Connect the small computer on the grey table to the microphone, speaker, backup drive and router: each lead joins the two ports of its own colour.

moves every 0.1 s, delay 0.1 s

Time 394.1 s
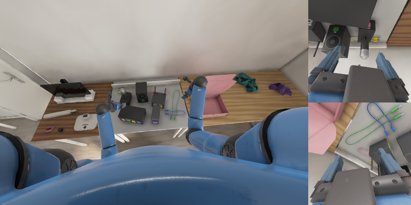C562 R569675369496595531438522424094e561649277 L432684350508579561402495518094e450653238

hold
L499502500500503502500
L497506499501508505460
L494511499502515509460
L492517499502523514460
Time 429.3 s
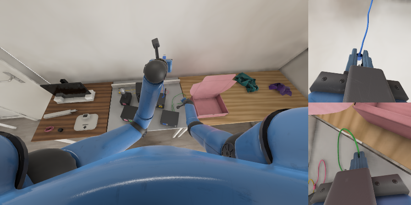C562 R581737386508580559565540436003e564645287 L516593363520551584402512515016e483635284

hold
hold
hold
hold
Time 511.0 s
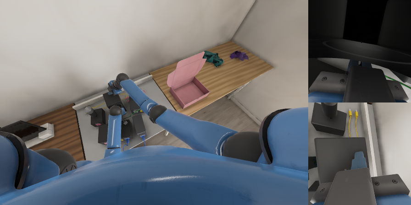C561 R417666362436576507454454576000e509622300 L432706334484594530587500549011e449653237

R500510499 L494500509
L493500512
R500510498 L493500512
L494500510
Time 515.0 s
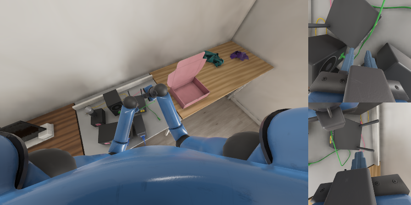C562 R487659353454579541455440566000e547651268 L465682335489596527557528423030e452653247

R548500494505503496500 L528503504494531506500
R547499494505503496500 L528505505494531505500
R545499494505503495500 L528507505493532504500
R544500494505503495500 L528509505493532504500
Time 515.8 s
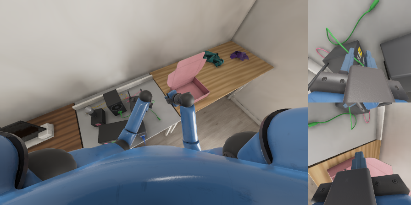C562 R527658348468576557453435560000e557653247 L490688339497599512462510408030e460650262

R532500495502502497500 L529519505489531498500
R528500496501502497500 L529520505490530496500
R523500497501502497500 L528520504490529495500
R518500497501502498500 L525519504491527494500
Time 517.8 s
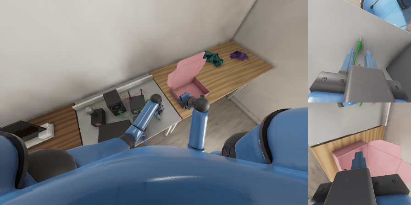C561 R548658345476576561450437559000e556653240 L513703329511599488425500433030e466648267

hold
L500504500
L501509500
L501515500
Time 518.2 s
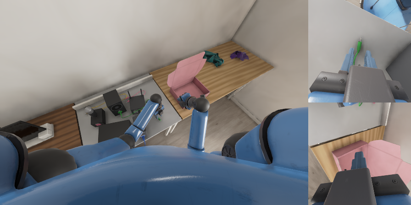C562 R548658345476576561450437559000e556653240 L513705329511599487426500433030e466647268

L501519500500501499500
L501519500
L501516500
R500500500 L501511499
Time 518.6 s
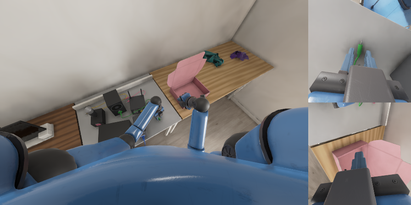C562 R548658345476576561450437559000e556653240 L513712329512598487425500434030e466647268

L500506499
hold
hold
L500500500500500500470
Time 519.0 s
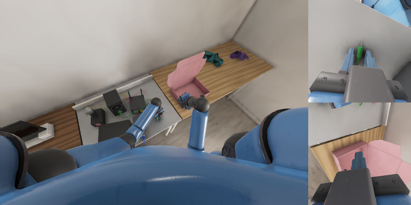C562 R548658345476576561450437559000e556653240 L514715329512598487425500434030e466647268

hold
hold
hold
hold
hold
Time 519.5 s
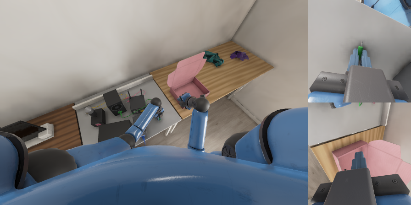C562 R548658345476576561450437559000e556653240 L514715329512598487425500434010e466647268

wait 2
L500495500
L499488500501499500500
R497500499499499500500 L498477501501497501500
R493499497498499500500 L496465503501495501500
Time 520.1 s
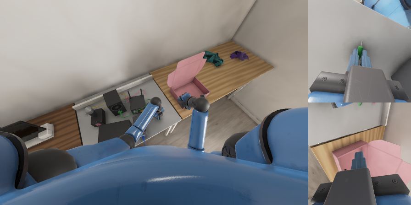C562 R548658345476576561450437559000e556653240 L513712329512599488426501433010e466648267

R487499495497497499500 L492456507502490500500
R480500493495496499500 L489451510504485499500
R474500491494495500500 L488449514507481498500
R468499489494494500500 L486449517509479496500
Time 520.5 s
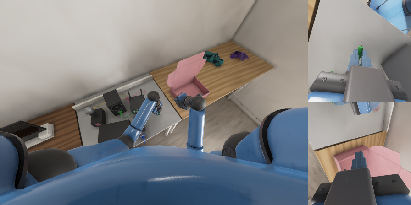C562 R541658343474580555447441561000e557653242 L510691332514599496439505421010e464648266

R462498488493492500500 L481450517511476494500
R459499486492492500500 L474453515513474493500
R459500485492492500500 L466458511513474493500
R459499484493492501500 L459463505511474494500
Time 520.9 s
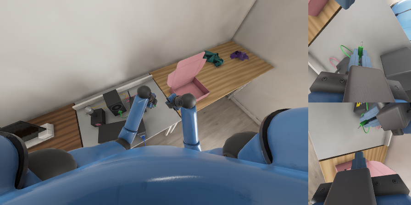C562 R524658337469585542440448560000e557653247 L500670339520596520473525407010e460650263

R460499484493492501500 L454469500509475495500
R462500485493493501500 L451475495508477496500
R463500486494493502500 L448481492506477496500
R462500485494492502500 L446486489504477495500
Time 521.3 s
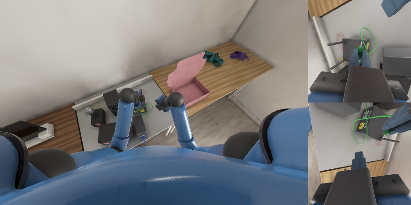C562 R507658330464588530433453558000e555653253 L479657338517590540510539408010e454652254

R461500485494492502500 L446493486501477495500
R459500486494492503500 L447501483499477495500
R459500486494492503500 L449509478496476495500
R460500486493492503500 L452516473494475496500
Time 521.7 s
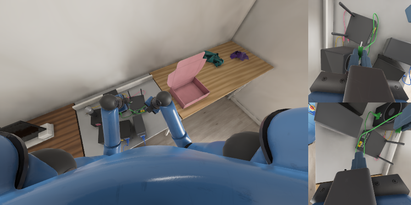C562 R489658323458589517428456554000e551653259 L456655331509589545545537419010e450653244

R462500487493492503500 L457523468492475500500
R465500489494492503500 L463527462489476503500
R468501490494493503500 L471529457488476506500
R469502490494493503500 L477530453489476508500
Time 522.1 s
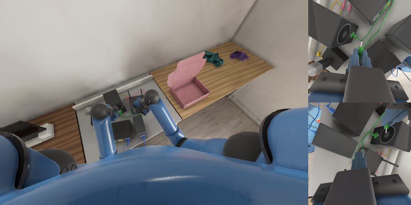C562 R472659317454589503423459549000e544651265 L438665316494594534572528437010e451653231

R470503490494493503500 L485529450490477509500
R470505491494493503500 L492526448491477510500
R469509491495493503500 L501522448493478509500
R467512490495494504500 L508519448496479507500
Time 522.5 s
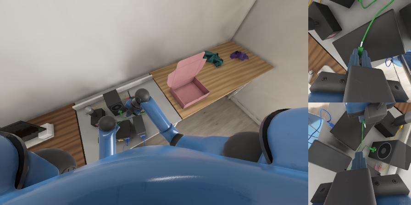C562 R458661313451586489420460544000e537649270 L433677293472595514587532462010e451649212

R465517490495494504500 L514518449500479504500
R464522490495493505500 L516519452504478501500
R466527490495494505500 L509526459507479498500
R469529491496494505500 L501534469509481495500
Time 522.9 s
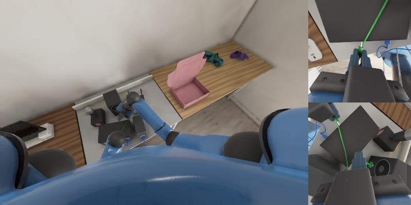C562 R443669308447582477418458539000e531647272 L439686272463593506593537492010e435641195

R476525493497495505500 L493537482508484494500
R484520495498497504500 L486536491507488494500
R491516497499498503500 L486530496506492495500
R495510499 L489522499505495497500
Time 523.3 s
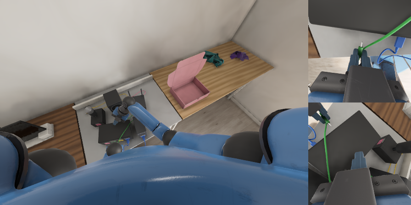C562 R433680305445578470418456536000e528645273 L435702264469595509594529516010e438632182

R497505499500500501500 L491514500503497499500
R498502500
hold
R499500500
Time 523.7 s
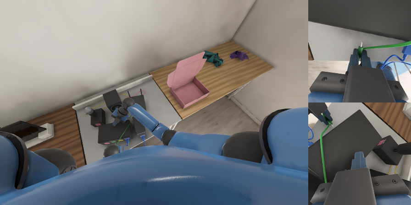C562 R432682305444577469418455536000e527645273 L432707264471595512594526521010e453631180

hold
hold
R500501500 L500501502
R498504499499499500500 L499501505499500499500
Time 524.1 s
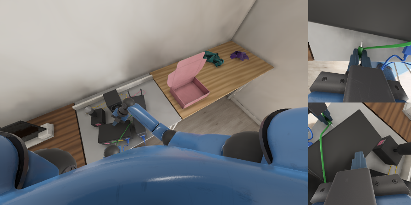C562 R432682305444577469418454536000e527645273 L432707264471595512594527521010e452631180

R496508498 L498500509498499499500
R496511498 L498499512498499499500
R496512498 L498500512
R497511498 L498500510
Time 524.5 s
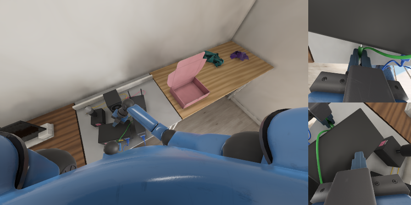C562 R430686304444577468418455535000e526645274 L431707268472596509594526521010e455635184

R499508499 L499499507
R500509499 L499500504500500500500
hold
L500501503
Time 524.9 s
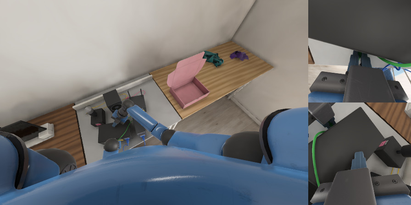C561 R429688305443576469419454535000e525644275 L430707271472595509594526521010e455637188

hold
hold
L499501504
L499501507
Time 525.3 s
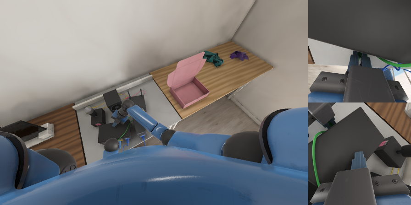C561 R429688305443576469419454535000e525644275 L430707271471595509594526521010e455637188

R500509498 L498501511500500500500
R500509497 L497501515
R500509496 L497500514
L497501514
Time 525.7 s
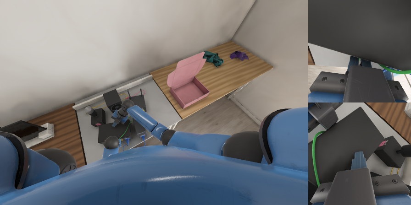C561 R429688305443576469419453535000e525644275 L429707274471595507594527521010e455639191

hold
hold
L499501508
R500509497 L499501504
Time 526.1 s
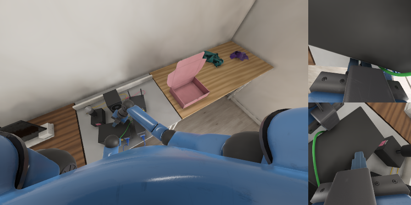C561 R429688305443576470419453535000e525645275 L429707274471596507594527521010e455640193

hold
R500509498 L500500504
R500509499
hold
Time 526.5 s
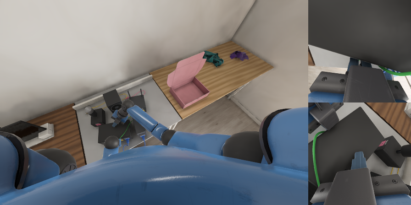C561 R429688305443576469419454535000e525645274 L429707274471595508594527522010e455639191

hold
L500500502
L500500500501501500513
L501500499
L501500499500500499500
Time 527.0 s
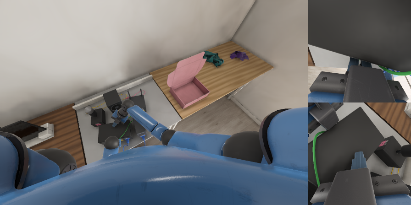C561 R429687304443576468419454535000e525644274 L429707273471595509594527521011e454638190

hold
hold
R500508499 L500497500
R500506499 L501493499
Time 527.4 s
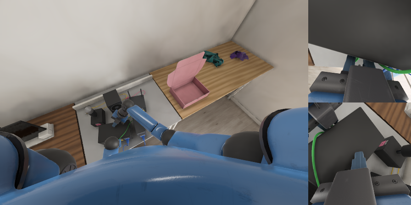C561 R429687304443576468419454535000e525644274 L430707273472595509594526521023e454638190

R501502499 L502488498
R502497500 L503485498
R506489500 L502487497499500500500
R510481501499500499500 L499488494497500501500
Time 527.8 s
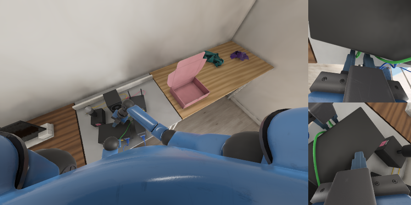C562 R430687304444576468418455535000e526645273 L431702272472596509594526521023e454637187

R515479500495500498500 L494482489492500502500
R521480500492500497529 L488475485487500502500
R527481508492500498500 L485469491488499502500
R532482518493500499500 L486467502491499502500
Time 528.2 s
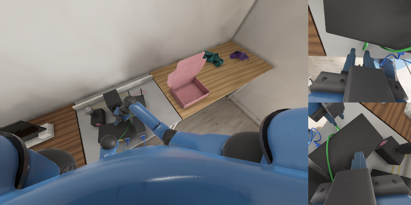C561 R438677305446576462417460539000e529645275 L428692267470595496594531518023e457640192

R535485528495502501500 L489472518497500501500
R536489534498503502500 L493480531504501500500
R539492534501504502500 L497485540509501500500
R541493531502507502500 L499488545512501499500
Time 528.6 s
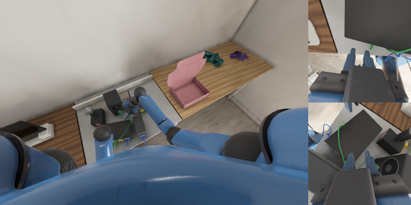C562 R452672316444573460419462544029e534646278 L424681274469595494593532517023e458645201

R545495524502509501500 L499489546512501498500
R548496517502511500500 L499489545511501497500
R550498510501513499500 L499489543510501496500
R552499506500515498500 L498489541509501496500
